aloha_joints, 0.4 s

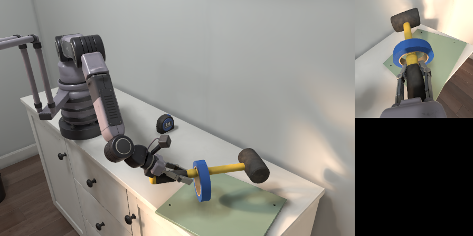R joints 62 73 66 76 55 50, 425 -456 108, 81 18 -56, 22 -98 0, 28. Camera 441 -1123 644, -4 88 -47, 100 3 -3
[1.077, 1.282, 1.152, 1.331, 0.960, 0.872, 0.31]

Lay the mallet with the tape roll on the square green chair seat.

[1.066, 1.282, 1.174, 1.485, 0.879, 0.846, 0.00]
